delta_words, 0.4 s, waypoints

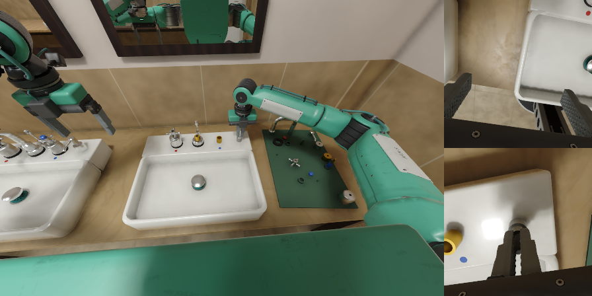R 83 485 484, 1 100 0, 100 -1 8, 7. L -361 278 288, 0 100 0, 100 0 8, 110. Base. Camera 628, 0 77 64, 100 0 0

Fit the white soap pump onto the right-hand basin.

R down 2 tipaway 0 open 15 L right 0 tipaway 0 B500500500
